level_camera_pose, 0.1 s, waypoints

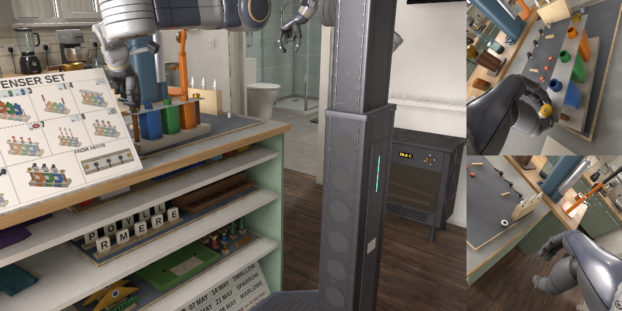R 218 100 1598, 0 100 0, -87 0 49, 34, tips 15 22 124, 24 72 126, 6 71 125, -10 40 66, -21 39 59. L -300 220 1144, 0 100 0, 7 0 -100, 19, tips 15 -29 124, 24 -63 126, 6 -62 126, -10 -43 56, -22 -42 51. Base. Camera 1247, -1 32 95, 100 3 0
R554525649500600500413500549034t500500500i500500500m500500500r500500500l500500500 L425555536500600500507500400019t500500500i500500500m500500500r500500500l500500500 B500500500

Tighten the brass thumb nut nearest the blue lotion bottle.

R555525650500600500412500548034t500499500l500500499 L425555536501600499527499404025t500504500i500496500m500496500r501501500 B501500499
